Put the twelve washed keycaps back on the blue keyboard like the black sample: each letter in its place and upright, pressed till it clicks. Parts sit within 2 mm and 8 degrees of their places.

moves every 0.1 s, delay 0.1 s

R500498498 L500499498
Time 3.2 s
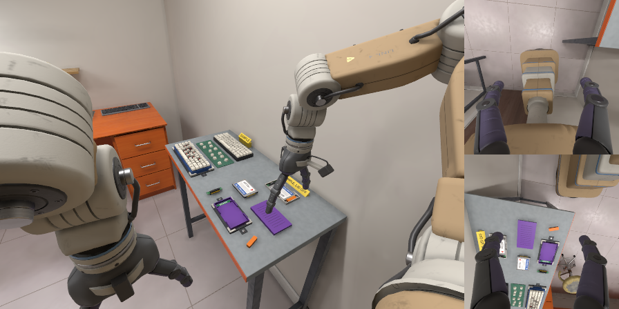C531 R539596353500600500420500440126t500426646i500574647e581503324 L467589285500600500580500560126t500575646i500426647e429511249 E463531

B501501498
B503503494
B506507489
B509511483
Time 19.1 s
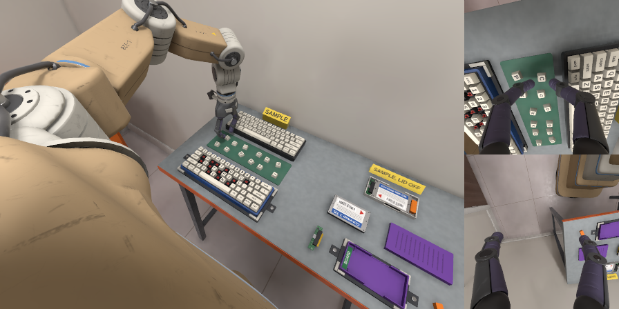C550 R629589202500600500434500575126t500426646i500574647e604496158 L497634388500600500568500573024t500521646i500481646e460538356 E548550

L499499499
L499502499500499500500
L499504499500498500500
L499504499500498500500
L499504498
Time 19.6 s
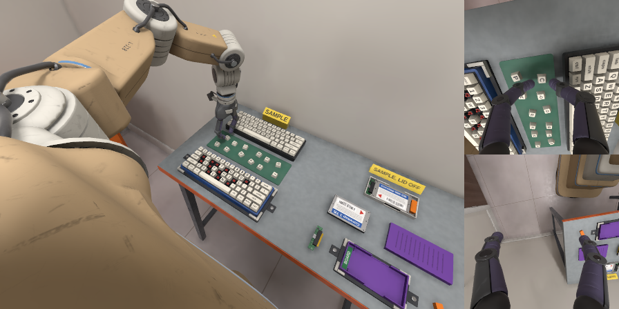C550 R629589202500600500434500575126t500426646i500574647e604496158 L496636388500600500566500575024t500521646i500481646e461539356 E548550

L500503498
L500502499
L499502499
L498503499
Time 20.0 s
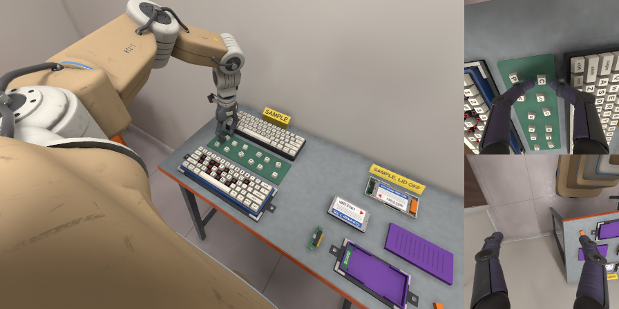C550 R629589202500600500434500575126t500426646i500574647e604496158 L497638388500600500566500575024t500521646i500481646e461540356 E548550

L499502499
L499502499
L499502499
L499503499
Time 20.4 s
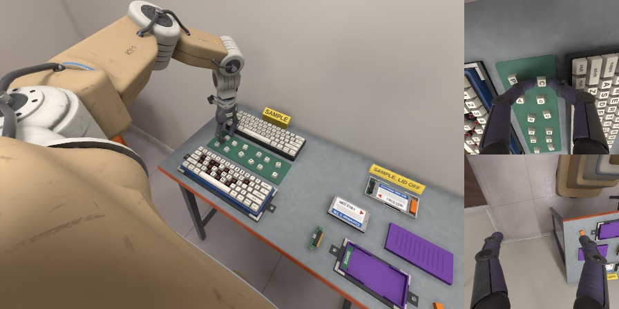C550 R629589202500600500434500575126t500426646i500574647e604496158 L497639388500600500566500575023t500520646i500480646e461541356 E548550

L499498499
hold
hold
hold
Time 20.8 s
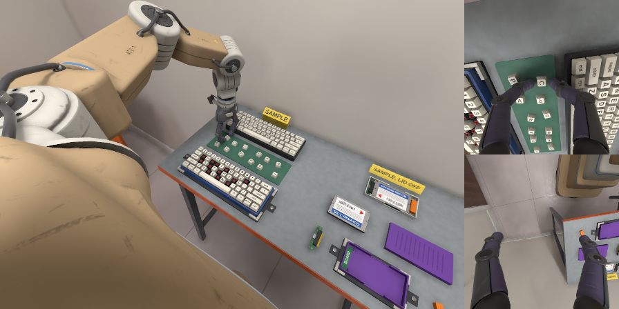C550 R629589202500600500434500575126t500426646i500574647e604496158 L497639388500600500566500575024t500520646i500480646e461541356 E548550

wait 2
L499499498t500495500i500505500
L499499498500499499500
Lt500495500i500505500
Lt500494500i500505500
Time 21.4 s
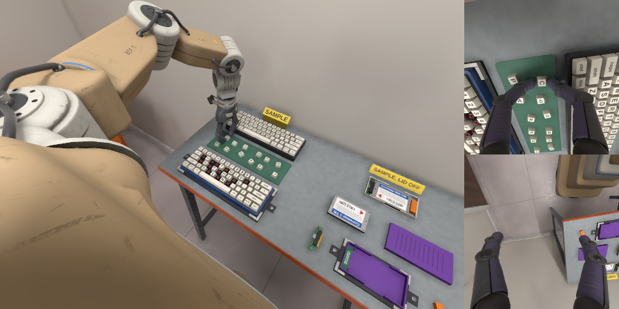C550 R629589202500600500434500575126t500426646i500574647e604496158 L496639388500600500566500575016t500517646i500484647e460541356 E548550

Lt500495500i500505500
Lt500494500i500505500
L499494498t500498499i500503499
L498487497
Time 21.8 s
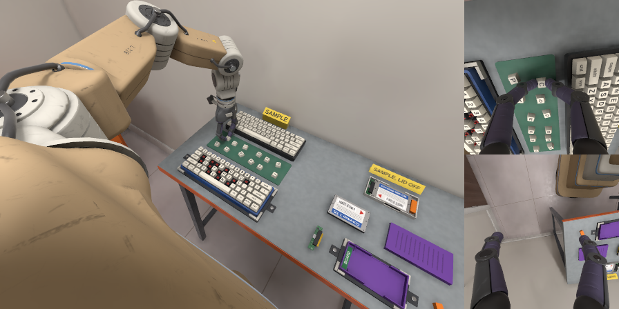C550 R629589202500600500434500575126t500426646i500574647e604496158 L496639388501600500566500575011t500513647i500486648e460541356 E548550

L496476488i500503498
L492469476500499500500
L488475464500498500500
L484485454500497500500
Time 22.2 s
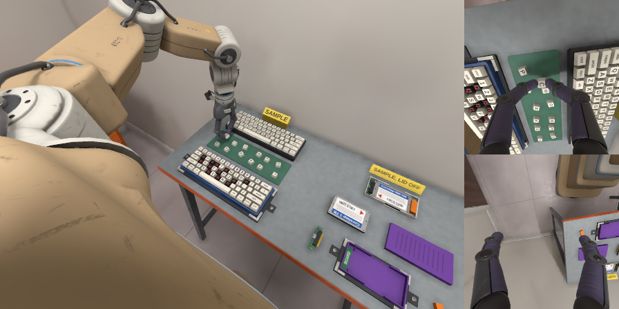C550 R629589202500600500434500575126t500426646i500574647e603496158 L494629381501600501565499576011t500514647i500487647e450535356 E548550

L483494448499496500500
L483497446499496500500
L482499447499496501500
L483500450499497501500
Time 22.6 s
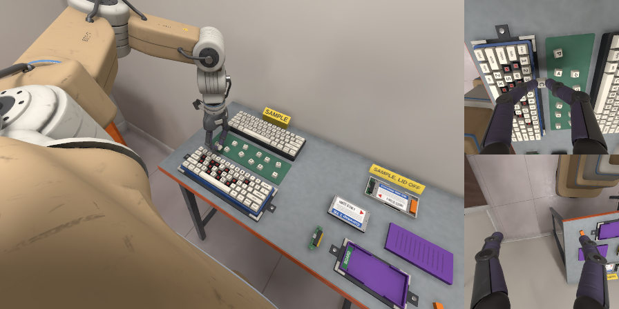C550 R629589203500600500434500575126t500426646i500574647e604496158 L488627361501600501561499579011t500514647i500486647e438536355 E548550

Re501500503 L486502458499497500500e492501498
L490504468
L494505482499499500500
L497504493
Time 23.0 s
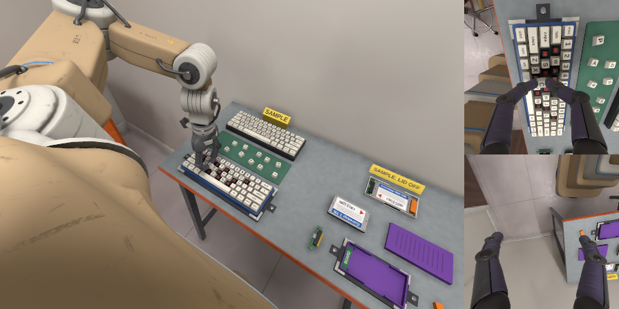C550 R629589203500600500434500575126t500426646i500574647e604496158 L483628345501600501558499581011t500514647i500486647e435537354 E548550

L499502498
hold
hold
hold
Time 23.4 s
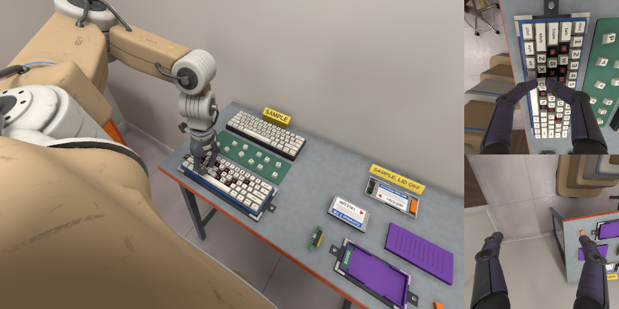C550 R629589203500600500434500575126t500426646i500574647e604496158 L482630344501600500558499582011t500514647i500486647e435537354 E548550

L499501501500502500500
L498503502500504500500
L498503501500504500500
hold
hold
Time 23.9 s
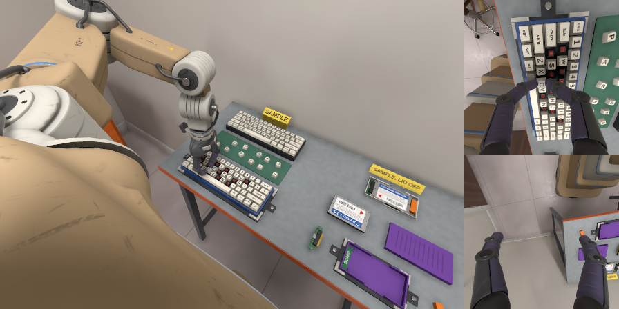C550 R629589203500600500434500575126t500426646i500574647e604496158 L482631345501600500561500579011t500514646i500486647e435537354 E548550

hold
L498499500
hold
hold
hold
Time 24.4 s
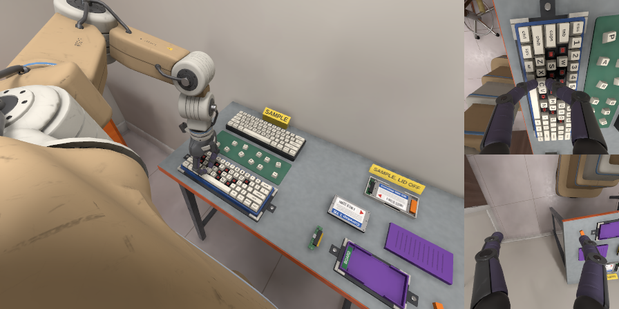C550 R629589203500600500434500575126t500426646i500574647e604496158 L482631345501600500562500579011t500514646i500486647e435537354 E548550

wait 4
Lt500499500i500501500
Lt500499500i500501500
L499498499t500502500i500498500
Lt500505500i500496500
Lt500505500i500495500
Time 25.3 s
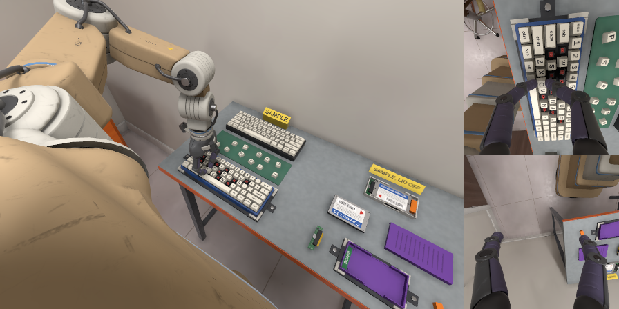C550 R629589203500600500434500575126t500426646i500574647e604496158 L482631345500600500562500579014t500515647i500485647e435537354 E548550

Li500497500
hold
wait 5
L500498499500498500500t500493500i500506500
L501497498500496500500
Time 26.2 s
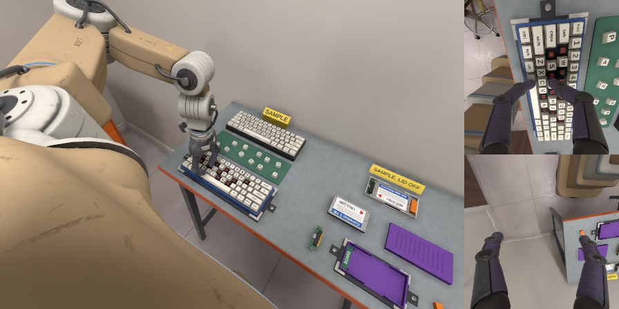C550 R629589203500600500434500575126t500426646i500574647e604496158 L482631345500600500561500579021t500519647i500482647e435537354 E548550

L501497498t500493499i500506499
L500497499t500493499i500506499
Lt500494500i500505500
L500499499t500495500i500504500
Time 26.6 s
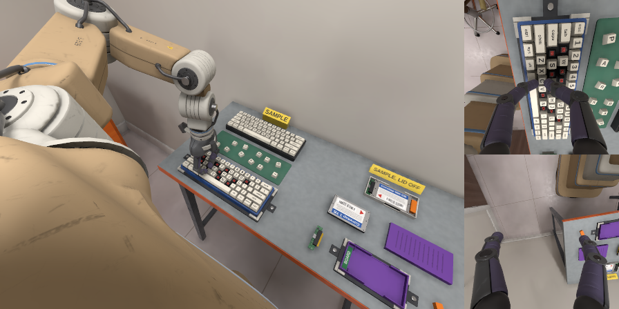C550 R629589203500600500434500575126t500426646i500574647e604496158 L482630345500600500559500581003t500509646i500489646e435537354 E548550

L500501499t500496500i500504500
L499502499t500499500
L499504499t500493497i500509496
L499506500t500491496i500512494
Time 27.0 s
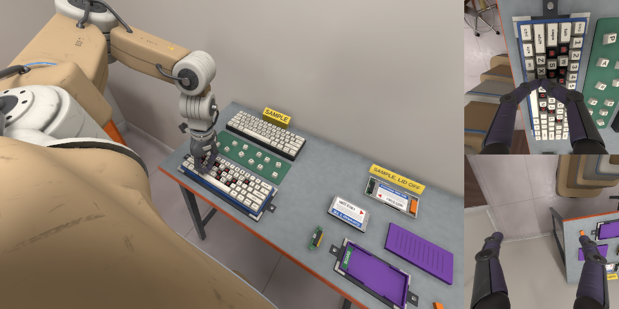C550 R629589203500600500434500575126t500426646i500574647e604496158 L482631345500600500559500581000t500506647i500492647e435538354 E548550

L499508499i500512495
L499510499t500484491i500524487
L499511499t500476486i500534479
hold
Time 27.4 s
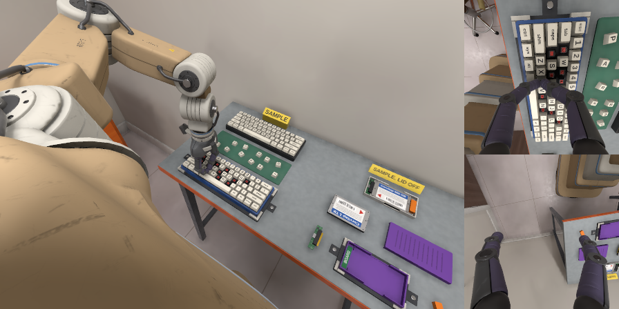C550 R629589203500600500434500575126t500426646i500574647e604496159 L482632346501600501559499581000t500505646i500491646e436538355 E548550

hold
L498497499t500480488i500531482
L500486500t500493495i500516492
L508484507500503500500t500509499i500496498
L518489515500507500500t500516501i500487501
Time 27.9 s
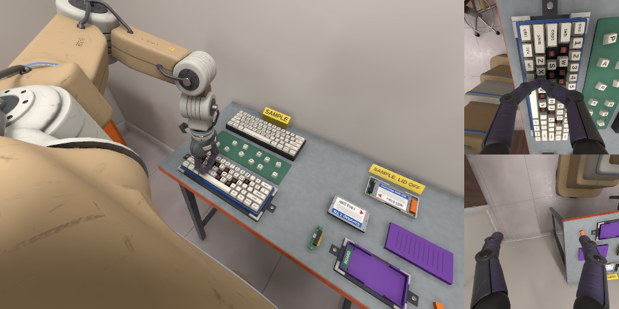C550 R629589203500600500433500575126t500426646i500574647e604496158 L483629346501600500559500581000t500505645i500493645e436536354 E548550

L529495524500511500500t500514502e530491506
L537498530500514500500e539493506
L540503534500515500500e543497505
L538510532500514500500
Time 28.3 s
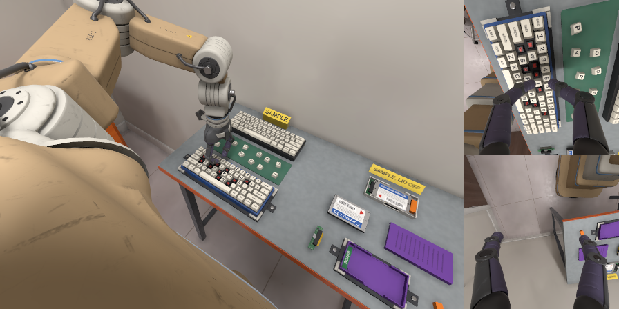C550 R629589203500600500434500575126t500426646i500574647e604496158 L496627357500600499572501570023t500520646i500481646e450534357 E548550

L533516528501512499500
L525521521501510499500
L513516511
L503508504
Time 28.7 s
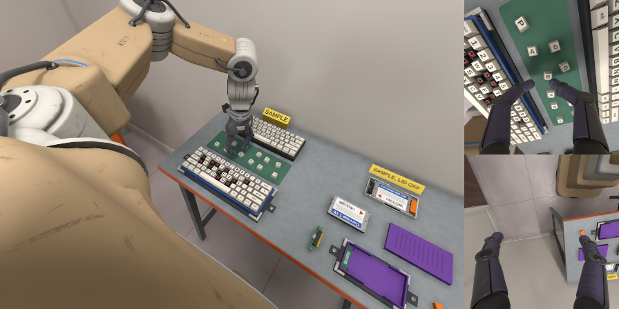C550 R629589202500600500433500575126t500426646i500574647e603496158 L508635367500600499582501557024t500521646i500481647e464538356 E548550

L499502500
hold
hold
hold
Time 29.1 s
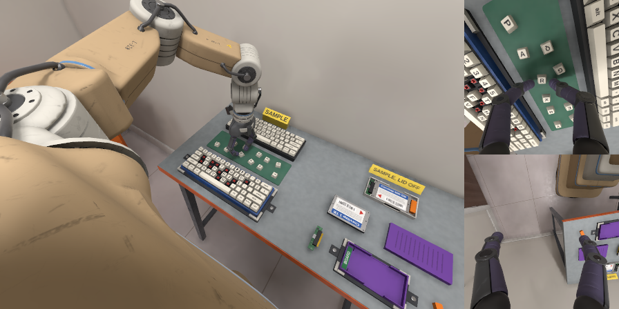C550 R629589202500600500434500575126t500426646i500574647e604496158 L509637368500600500582500557024t500521646i500481647e464539356 E548550

L499505499t500494500i500505500
L499509499
L499507499t500494500i500505500
Lt500494500i500505500
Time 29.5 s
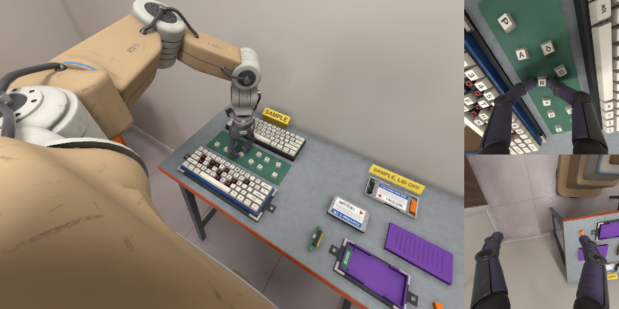C550 R629589202500600500434500575126t500426646i500574647e604496158 L509639368500600500582500557014t500515646i500485647e464540356 E548550

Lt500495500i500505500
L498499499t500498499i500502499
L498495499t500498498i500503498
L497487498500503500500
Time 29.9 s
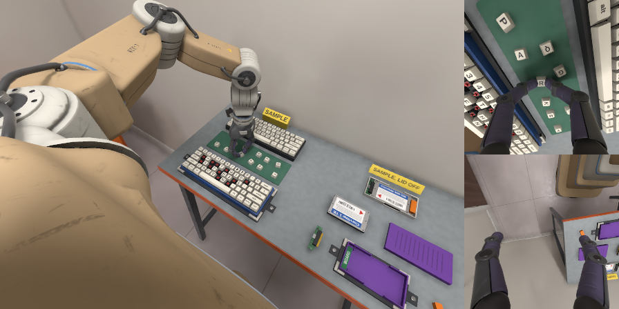C550 R629589202500600500434500575126t500426646i500574647e604496158 L509639368500600500582500557011t500513646i500486647e464540356 E548550

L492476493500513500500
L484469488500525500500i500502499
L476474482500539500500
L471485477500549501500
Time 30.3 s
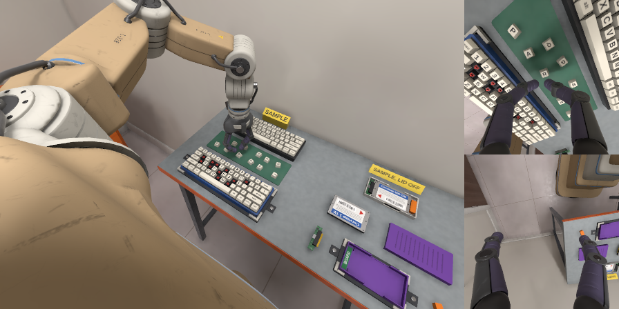C550 R629589202500600500434500575126t500426646i500574647e604496158 L503629364501600500596499527007t500512645i500488646e456533357 E548550

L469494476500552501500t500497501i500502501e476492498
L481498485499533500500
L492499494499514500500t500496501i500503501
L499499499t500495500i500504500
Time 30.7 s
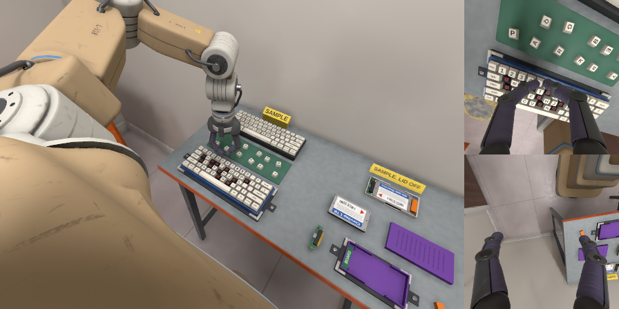C550 R629588203500600500434500575126t500426646i500574647e604496158 L495626357501600500598499478003t500509646i500490647e448530356 E548550

Li500505500
L499498499500500500500t500510500i500492500
Lt500517500i500485500
Li500486500
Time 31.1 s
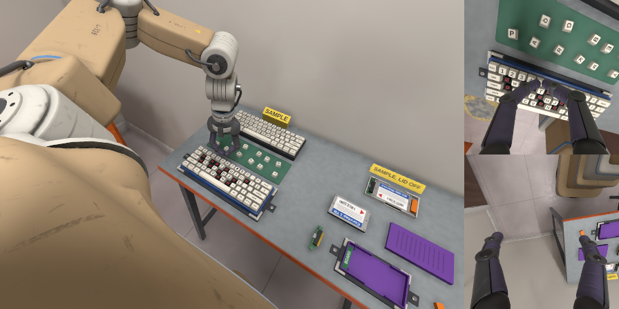C550 R629588202500600500434500575126t500426646i500574647e603496158 L495626357500600500597500478014t500516646i500485647e448530356 E548550

hold
hold
hold
hold
L504499503500490500500t500498499i500503499
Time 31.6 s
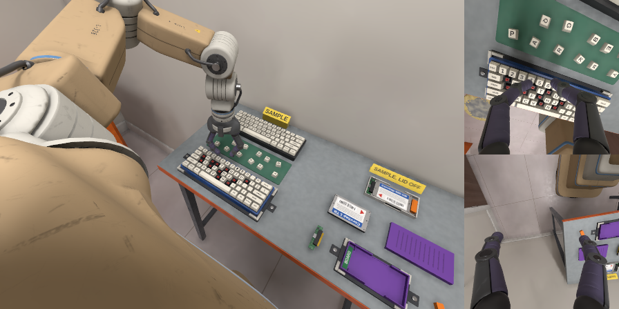C550 R629588203500600500434500575126t500426646i500574647e603496158 L495626357500600500597500478030t500523646i500477647e448530356 E548550

L509499507500479500500t500494498i500509497
L513499510500468500500t500497499i500505499
L516499512500461500500t500493498i500510497
L517504514500458500500t500502501i500497501
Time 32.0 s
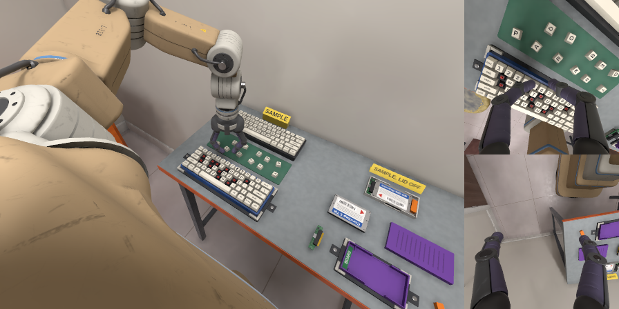C550 R629588203500600500434500575126t500426646i500574647e603496158 L500627361500600500599500512019t500519645i500483645e453532356 E548550

L517509514501459500500i500496502
L514516511501464500500
L511521508501472500500
L505516504500484500500
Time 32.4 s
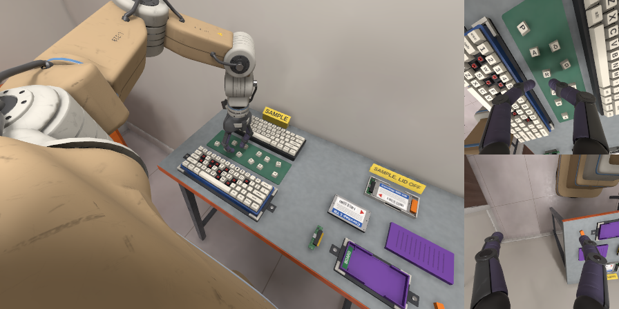C550 R629588202500600500434500575126t500426646i500574647e603496158 L506632366500600500579501562023t500521646i500481647e461537356 E548550

L502508501
hold
hold
hold
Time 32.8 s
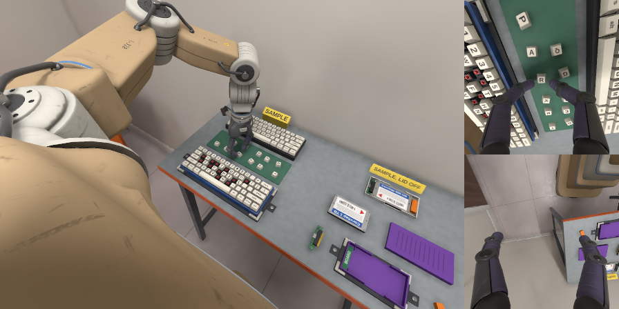C550 R629588202500600500434500575126t500426646i500574647e603496158 L507636367499600499573501569024t500521646i500481647e462538356 E548550

L499499500
hold
L498500499t500496500i500505500
L498504499
L498509499t500495500i500506500
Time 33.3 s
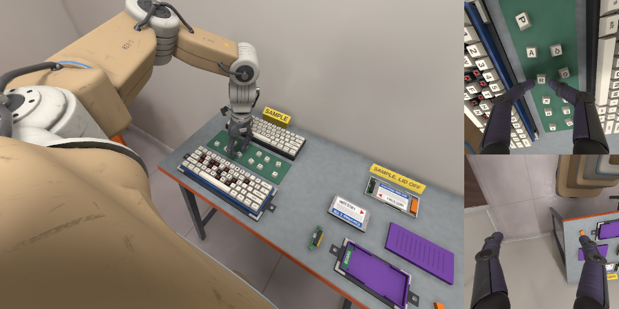C550 R629588202500600500434500575126t500426646i500574647e603496158 L507636367500600500573501569018t500518646i500484647e462539356 E548550

L499507499501501499500t500496500i500506500
Lt500496500i500506500
Lt500495500i500506500
L500499500t500499499i500504498
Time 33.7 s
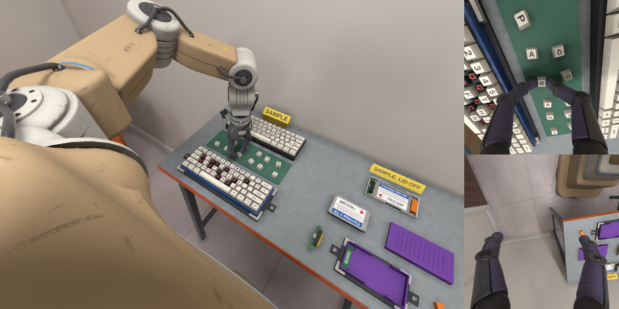C550 R629588203500600500434500575126t500426646i500574647e604496158 L507638367500600500573500568011t500514646i500487648e462540357 E548550

L500494500
L499487500500501500500e501490501
L495476496500510500500i500502499
L489469491500521500500
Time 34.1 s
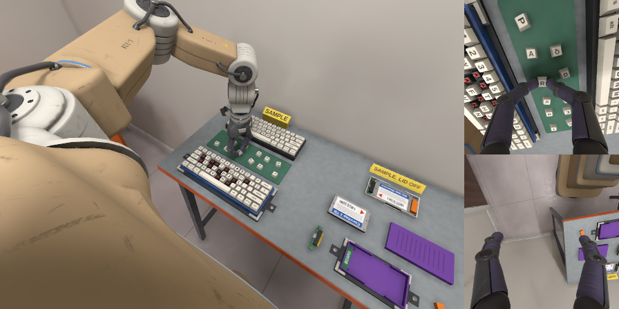C550 R629588202500600500433500575126t500426646i500574647e603496158 L506633366500600500577500564011t500515646i500488646e460536356 E548550

L484474486500532500500
L480485484500540500500
L477494482500546501500
L476498481499549501500
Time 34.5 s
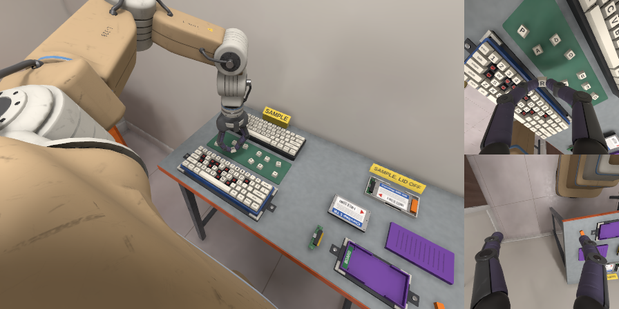C550 R629588202500600500434500575126t500426646i500574647e603496158 L499626361500600501599500515011t500515646i500488646e452531356 E548550

L477499481499549500500
L478500482500546500500e482497498
L482501485500537500500
L486504488500528501500
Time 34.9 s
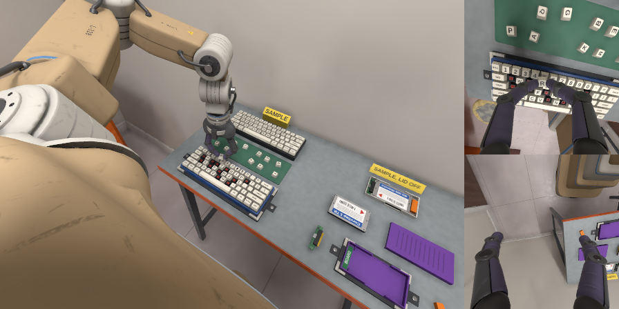C550 R629588203500600500434500575126t500426646i500574647e604496158 L491627354501600501589500454011t500515646i500488646e444531355 E548550

L492505494499516501500e497508500
L497503498e500509500
L499502499
hold
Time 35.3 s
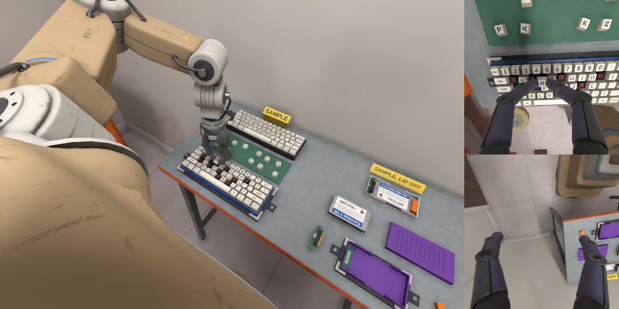C550 R629587203500600500434500575126t500426646i500574647e603495158 L489628352500600500581500442011t500515646i500488646e442533355 E548550

hold
hold
L499501500
L499503500
L499503500
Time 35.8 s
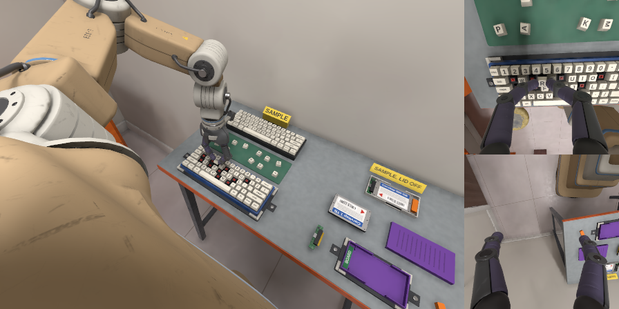C550 R629587203500600500434500575126t500426646i500574647e603495158 L489629352500600500581500442011t500515646i500488646e442533355 E548550

hold
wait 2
L499498499t500499500i500501500
Lt500500501i500501500
L499497499t500502500i500498500
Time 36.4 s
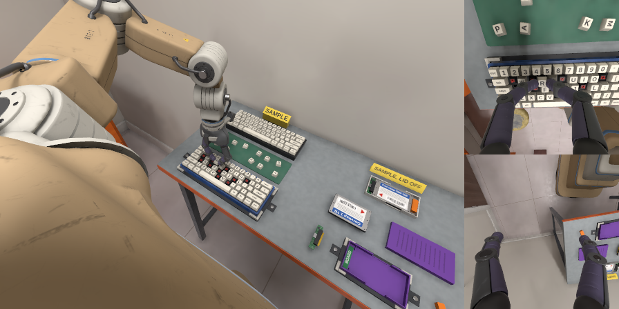C550 R629587203500600500434500575126t500426646i500574647e603495158 L489629352500600500581500442012t500516646i500487647e442533355 E548550

Lt500504500i500496500
hold
Lt500501500i500496500
hold
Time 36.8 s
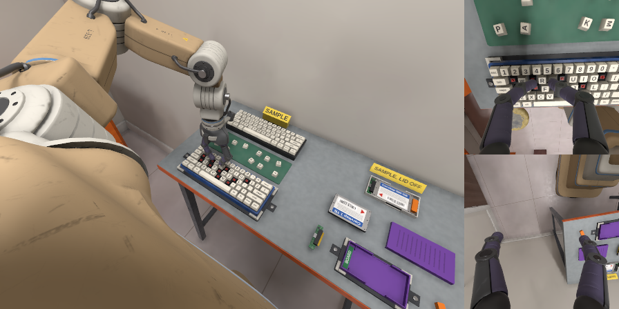C550 R629587203500600500434500575126t500426646i500574647e603495158 L489629352500600500581500442020t500519646i500483647e442533355 E548550

hold
L500498499t500495500i500505500
Lt500495500
L500497498t500495500i500505500
Lt500495500i500506500
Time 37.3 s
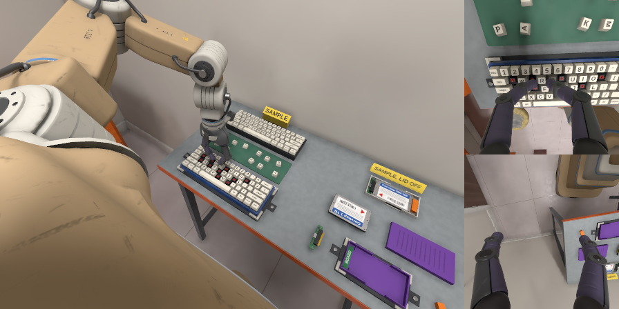C550 R629587203500600500434500575126t500426646i500574647e603495158 L489629352500600500581500442011t500514646i500487647e442533355 E548550

L499498499501501499500t500495500i500505500
L499499500t500495500i500506500
L499500500500500500500t500495500i500506500
L500502499t500497499i500504498
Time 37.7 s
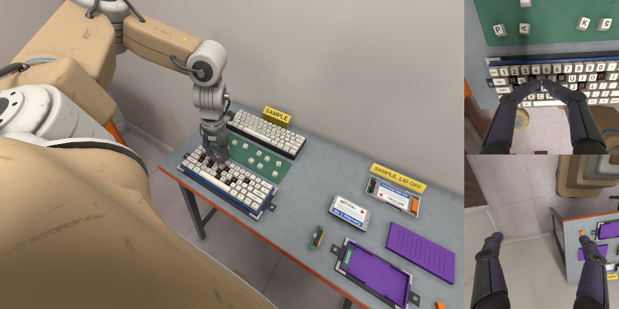C550 R629587203500600500434500575126t500426646i500574647e603495158 L489629352500600500581500441000t500508646i500493647e442533355 E548550

L500505499t500490495i500515492
L499506499t500487494i500518491
L499507499t500495498i500508498
L499509499t500488495i500517493
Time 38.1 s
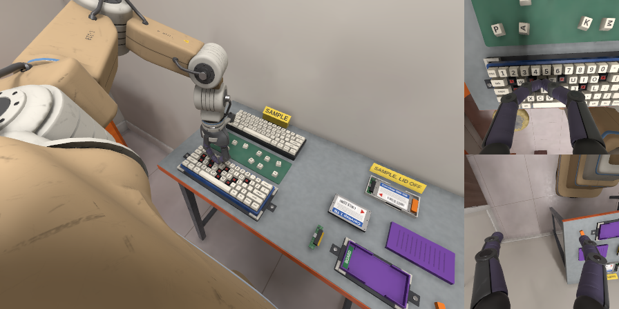C550 R629587203500600500434500575126t500426646i500574647e603495158 L489630352500600500581500442000t500506646i500495645e443534356 E548550

L499509499t500480489i500528484
Lt500477486i500532480
Lt500477487
Lt500478487i500531481
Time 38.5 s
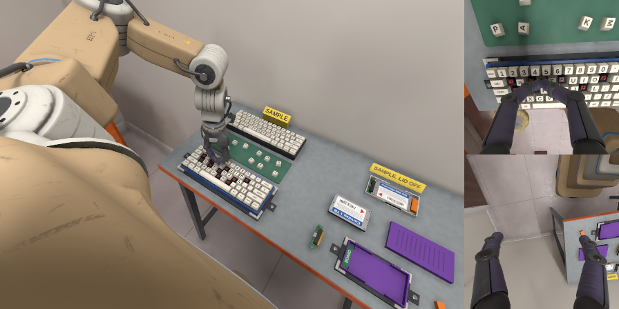C550 R629588203500600500434500575126t500426646i500574647e604495159 L489630353500600500581500441000t500505645i500495644e443534356 E548550

L498506500t500479488
L498496500t500487492i500521489
L500485501t500502498i500501498
L507483508500498500500t500514501i500487501
L516489516500497500500t500514501i500485502
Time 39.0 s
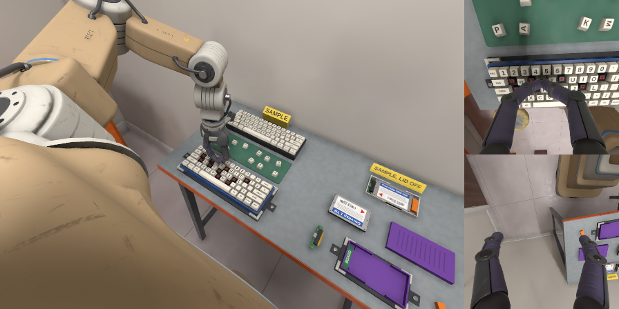C550 R629587203500600500433500575126t500426646i500574647e603495158 L489627353500600500581500442000t500508644i500495644e443532355 E548550

L527496526500495500500
L534499532501494500500
L537503536501493500500t500501500e545498501
L534509534501493499500
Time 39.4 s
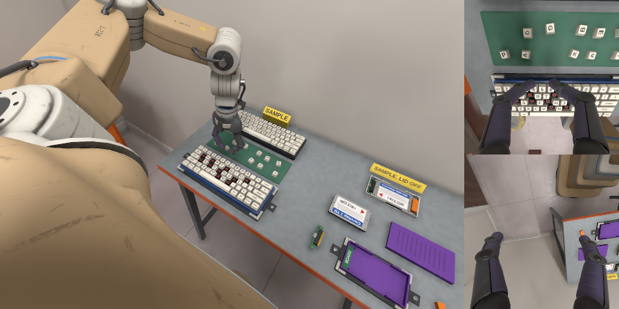C550 R629587203500600500434500575126t500426646i500574647e603495158 L501626364500600500585500448023t500521646i500481647e457531356 E548550

L530516530501494499500
L522521523501496499500
L512516513
L503508504501499500500
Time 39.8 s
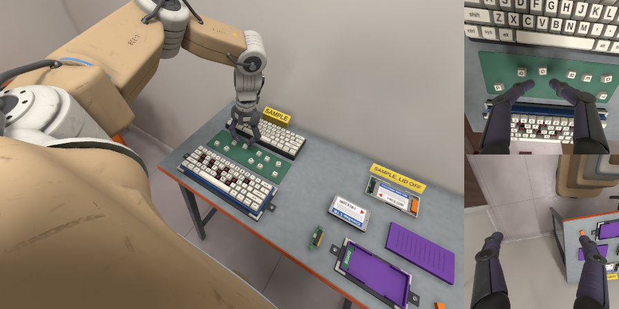C550 R629588202500600500434500575126t500426646i500574647e603495158 L512634376500600500589500455024t500521646i500481647e470537355 E548550

hold
hold
hold
hold
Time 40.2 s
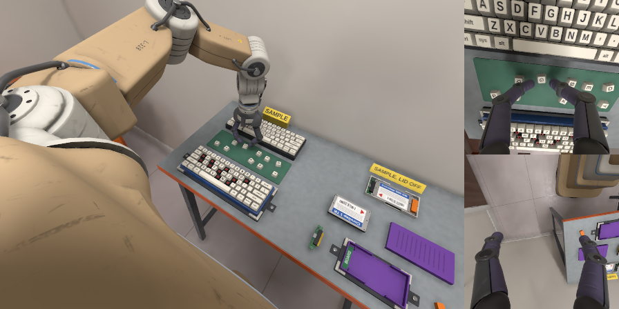C550 R629588202500600500434500575126t500426646i500574647e603495158 L513635376500600500589500455024t500521646i500481647e471537355 E548550

L499505500t500496500i500505500
L499510500500499500500
L499507499t500496500i500505500
Lt500496500i500505500
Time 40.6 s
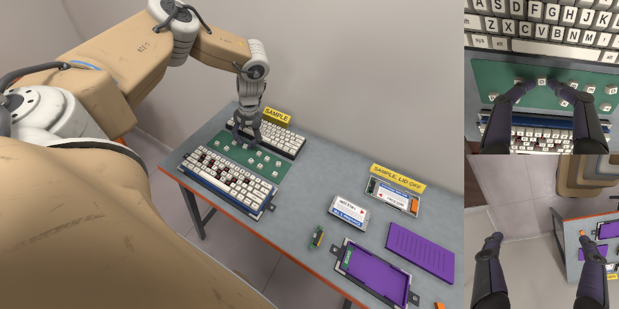C550 R629588202500600500434500575126t500426646i500574647e603495158 L513638376500600500590500456017t500517646i500484647e472539355 E548550

L499499499t500496500i500505500
L499498499t500496500i500506500
L499494499t500499499i500503498
L498487498500498499500t500499499i500503498
